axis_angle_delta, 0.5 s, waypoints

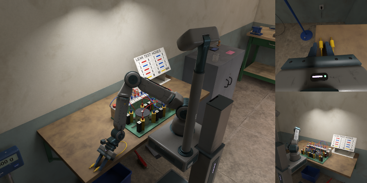R 253 547 18, -9 77 -63, 99 13 2, 29. Base. Camera -557 998 1094, 62 -59 -52, -68 -73 1

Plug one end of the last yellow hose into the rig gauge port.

position: 0.0 0.0 0.0; gripper: 0.0
base: 0.0 0.0 0.0
